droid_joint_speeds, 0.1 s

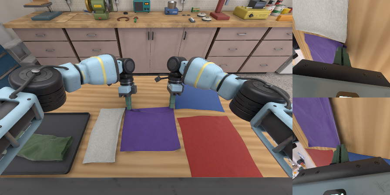R joints 99 15 -86 53 100 -104 -50, 529 -133 884, -48 5 -88, 88 1 -48, 3. L joints 108 9 -108 51 119 -93 119, 523 89 880, -48 -4 -88, 87 -19 -46, 3. Torso joints 446. Base. Head 0 49. Camera 169 0 1357, 66 0 -75, 0 -100 0

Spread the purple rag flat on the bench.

[0.00, 0.09, 0.00, 0.24, -0.07, 0.12, 0.17, 0.88, 0.04, 0.05, 0.00, 0.19, -0.07, 0.16, 0.11, 0.87, 0.000, 0.000, 0.000, 0.00, 0.00, 0.00]
